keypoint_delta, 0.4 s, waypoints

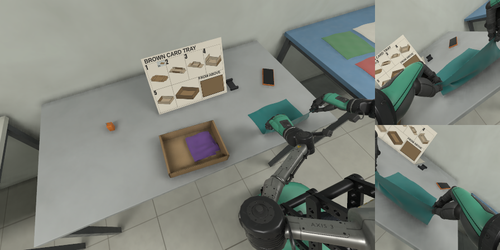R 581 704 494, -22 96 17, -47 -26 84, 0, tips 17 43 125, 22 52 126, 7 49 127, -13 47 122, -27 49 110. L 382 711 405, 6 96 27, 20 26 -94, 0, tips 14 -40 125, 21 -51 126, 3 -48 125, -12 -47 122, -28 -49 109. Base. Camera 1601, -3 86 51, 100 4 0

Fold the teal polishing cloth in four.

R485491536512504471511509472t502531486i497480491m498489494r500501500 L486492534511502472510507472t504469485i498520491m502507496r500499500l500500500 B500500500
